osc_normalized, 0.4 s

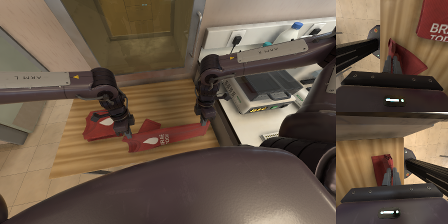R 312 -253 130, -30 -5 -95, -95 8 29, 4. L 342 112 131, -29 2 -96, 95 -8 -30, 5. Base. Camera 121 -19 643, 50 -13 -86, -26 -97 0

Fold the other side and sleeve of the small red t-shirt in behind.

[0.100, -0.011, -0.100, 0.006, 0.075, 0.002, 0.88, 0.102, -0.014, -0.100, 0.012, 0.070, 0.000, 0.88, 0.000, 0.000, 0.000]
